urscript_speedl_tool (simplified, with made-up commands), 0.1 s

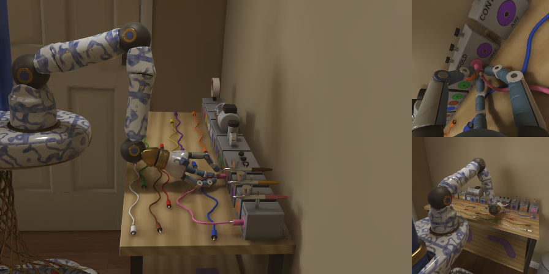R 59 624 1341, 94 31 12, -31 95 -2, 22, tips 0 -21 146, 16 9 146, -16 9 146. Base. Camera 660, 2 35 94, 100 -6 0

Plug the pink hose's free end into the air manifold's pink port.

speedl(in_tool([0.000, 0.009, 0.003, 0.00, 0.00, 0.00]), a=5)
rq_move(223)
set_thumb([0.000, 0.041, -0.003])
set_index([-0.050, -0.023, 0.005])
set_middle([0.050, -0.033, 0.005])
set_base([0.000, 0.000, 0.00])
